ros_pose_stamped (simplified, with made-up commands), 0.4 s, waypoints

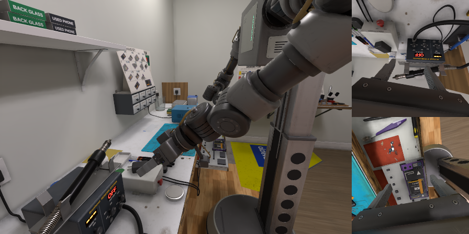R 220 -205 105, 1 0 -100, -100 8 -1, 100. L 474 460 259, 75 -6 -66, 19 97 13, 75. Base. Camera 329 843 528, 16 -94 -30, -99 -16 -3
right_pose: {position: {x: 0.2200, y: -0.2045, z: 0.1046}, orientation: {x: -0.680, y: 0.733, z: -0.001, w: 0.005}}
right_gripper: {position: 0.1002}
left_pose: {position: {x: 0.4735, y: 0.4603, z: 0.2592}, orientation: {x: 0.113, y: 0.905, z: 0.020, w: 0.409}}
left_gripper: {position: 0.0753}
base: {forward: 0.0000, left: 0.0000, turn_left: 0.000}

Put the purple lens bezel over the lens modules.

right_pose: {position: {x: 0.2125, y: -0.1750, z: 0.1420}, orientation: {x: -0.680, y: 0.733, z: 0.001, w: 0.002}}
left_pose: {position: {x: 0.4734, y: 0.4613, z: 0.2588}, orientation: {x: 0.113, y: 0.905, z: 0.020, w: 0.409}}
left_gripper: {position: 0.0793}
